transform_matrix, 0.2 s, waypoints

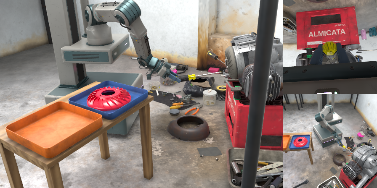R 520 -35 318, 81 11 -57, -13 99 1, 31. Base. Camera 746 -1589 952, -25 87 -42, 97 25 -6
matrix: -0.567 -0.128 0.814 0.520 -0.067 0.992 0.109 -0.035 -0.821 0.007 -0.571 0.318; gripper: 0.031
base: 0.000 0.000 0.000

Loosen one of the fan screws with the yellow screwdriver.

matrix: -0.558 -0.126 0.821 0.534 -0.059 0.992 0.112 -0.033 -0.828 0.014 -0.561 0.321; gripper: 0.026
